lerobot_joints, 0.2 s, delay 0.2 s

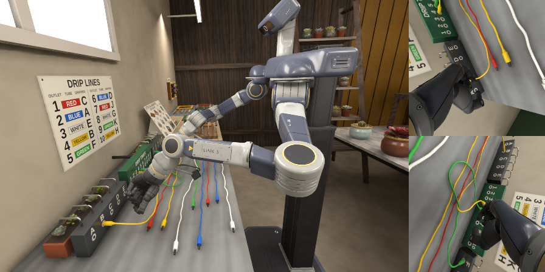R joints 23 61 -88 94 19 -70 -6, 558 -37 85, 55 -46 -69, 46 86 -21, 9, tips 18 30 106, 18 65 108, 6 43 74, -10 40 66, -21 39 60. L joints 69 67 -89 91 47 -55 -50, 570 388 84, 41 63 -66, -53 75 39, 9, tips 17 -30 106, 18 -65 108, 6 -43 74, -10 -40 66, -21 -39 59. Torso joints 561. Base. Camera 347 846 458, 3 -95 -30, -100 -2 -4
{"right_j1.pos": 22.9, "right_j2.pos": 60.6, "right_j3.pos": -87.8, "right_j4.pos": 94.3, "right_j5.pos": 19.2, "right_j6.pos": -69.9, "right_j7.pos": -6.2, "right_grip.pos": 9, "right_thumb_x.pos": 17.8, "right_thumb_y.pos": 29.8, "right_thumb_z.pos": 106.3, "right_index_x.pos": 17.7, "right_index_y.pos": 64.6, "right_index_z.pos": 107.6, "right_middle_x.pos": 5.9, "right_middle_y.pos": 43.1, "right_middle_z.pos": 74.3, "right_ring_x.pos": -9.9, "right_ring_y.pos": 40.4, "right_ring_z.pos": 65.8, "right_little_x.pos": -21.0, "right_little_y.pos": 39.2, "right_little_z.pos": 59.6, "left_j1.pos": 68.6, "left_j2.pos": 67.1, "left_j3.pos": -89.3, "left_j4.pos": 90.8, "left_j5.pos": 46.7, "left_j6.pos": -55.4, "left_j7.pos": -49.5, "left_grip.pos": 9, "left_thumb_x.pos": 17.1, "left_thumb_y.pos": -29.8, "left_thumb_z.pos": 106.1, "left_index_x.pos": 17.7, "left_index_y.pos": -64.6, "left_index_z.pos": 107.6, "left_middle_x.pos": 5.8, "left_middle_y.pos": -43.1, "left_middle_z.pos": 73.6, "left_ring_x.pos": -9.8, "left_ring_y.pos": -40.2, "left_ring_z.pos": 66.2, "left_little_x.pos": -21.1, "left_little_y.pos": -38.8, "left_little_z.pos": 59.4, "t1.pos": 560.5, "forward.pos": 0.0, "left.pos": 0.0, "turn_left.pos": 0.0}

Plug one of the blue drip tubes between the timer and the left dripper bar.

{"right_j1.pos": 27.2, "right_j2.pos": 56.1, "right_j3.pos": -89.6, "right_j4.pos": 101.9, "right_j5.pos": 9.6, "right_j6.pos": -81.8, "right_j7.pos": 5.8, "right_grip.pos": 10, "right_thumb_x.pos": 17.5, "right_thumb_y.pos": 28.9, "right_thumb_z.pos": 106.8, "right_index_x.pos": 17.5, "right_index_y.pos": 64.6, "right_index_z.pos": 107.6, "right_middle_x.pos": 5.8, "right_middle_y.pos": 43.2, "right_middle_z.pos": 74.4, "right_ring_x.pos": -9.9, "right_ring_y.pos": 40.4, "right_ring_z.pos": 65.9, "right_little_x.pos": -20.7, "right_little_y.pos": 39.2, "right_little_z.pos": 59.6, "left_j1.pos": 70.1, "left_j2.pos": 63.8, "left_j3.pos": -89.8, "left_j4.pos": 98.2, "left_j5.pos": 32.4, "left_j6.pos": -66.8, "left_j7.pos": -27.3, "left_grip.pos": 9, "left_thumb_x.pos": 17.0, "left_thumb_y.pos": -30.0, "left_thumb_z.pos": 106.0, "left_index_x.pos": 17.7, "left_index_y.pos": -64.2, "left_index_z.pos": 107.5, "left_middle_x.pos": 5.7, "left_middle_y.pos": -43.2, "left_middle_z.pos": 73.8, "left_ring_x.pos": -9.8, "left_ring_y.pos": -40.2, "left_ring_z.pos": 66.4, "left_little_x.pos": -20.8, "left_little_y.pos": -38.8, "left_little_z.pos": 59.5, "t1.pos": 560.8, "forward.pos": 0.0, "left.pos": 0.0, "turn_left.pos": 0.0}
